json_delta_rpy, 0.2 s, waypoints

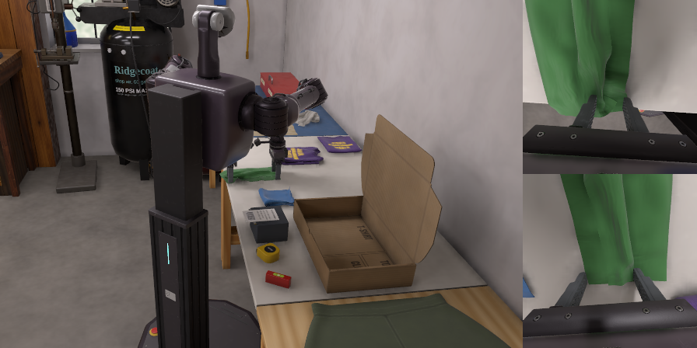R 513 -6 16, -1 -1 -100, 74 67 -1, 73. L 360 130 15, -1 -2 -100, -75 -67 1, 41. Base. Camera -1108 -911 902, 77 47 -43, 53 -85 4

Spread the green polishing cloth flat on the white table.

{"right": {"position": {"x": -0.9, "y": -0.6, "z": -1.8}, "rotation": {"roll": -0.2, "pitch": 0.4, "yaw": 0.0}}, "left": {"position": {"x": 0.2, "y": 0.1, "z": -0.7}, "rotation": {"roll": -0.1, "pitch": 0.2, "yaw": 0.0}, "grip": 0.40}}
